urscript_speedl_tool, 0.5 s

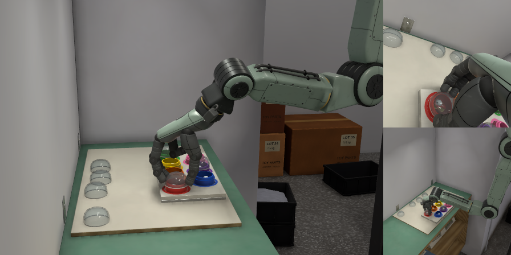R -34 407 1039, -1 100 0, -92 -1 40, 43, tips 19 23 149, 31 85 150, 8 86 149, -13 52 67. Base. Camera 464, 0 27 96, 100 -1 0

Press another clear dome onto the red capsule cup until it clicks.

speedl(in_tool([0.000, 0.000, -0.012, 0.00, 0.00, 0.00]), a=5)
rq_move(193)
set_thumb([-0.003, -0.014, 0.002])
set_index([0.000, 0.005, 0.000])
set_middle([0.000, 0.007, 0.001])
set_ring([0.000, 0.000, 0.000])
set_base([0.000, 0.000, 0.000])
